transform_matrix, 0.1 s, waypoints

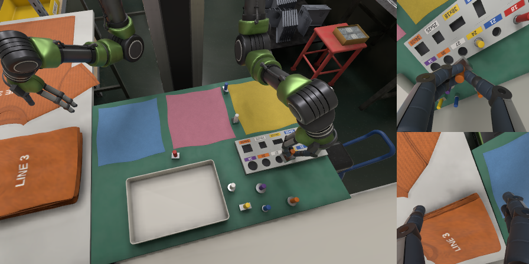R 257 -498 149, 0 0 -100, 34 94 0, 126, tips 0 -75 146, 12 74 147, -12 74 147. L 605 243 132, -2 -4 -100, 59 81 -4, 2, tips 0 9 145, 12 -7 146, -12 -11 147. Base. Camera 758 -100 707, -45 11 -89, 23 97 0
right matrix: -0.939 0.345 0.003 0.257 0.345 0.939 0.000 -0.498 -0.003 0.001 -1.000 0.149; gripper: 0.126; thumb: 0.000 -0.075 0.146; index: 0.012 0.074 0.147; middle: -0.012 0.074 0.147
left matrix: -0.806 0.591 -0.019 0.605 0.592 0.805 -0.039 0.243 -0.008 -0.043 -0.999 0.132; gripper: 0.002; thumb: 0.000 0.009 0.145; index: 0.012 -0.007 0.146; middle: -0.012 -0.011 0.147
base: 0.000 0.000 0.000

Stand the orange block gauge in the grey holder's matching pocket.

right matrix: -0.938 0.347 0.004 0.257 0.347 0.938 -0.001 -0.497 -0.004 0.000 -1.000 0.149
left matrix: -0.763 0.646 -0.024 0.574 0.646 0.762 -0.046 0.208 -0.011 -0.050 -0.999 0.133; gripper: 0.000; thumb: 0.000 -0.004 0.139; index: 0.012 0.002 0.142; middle: -0.012 0.002 0.141
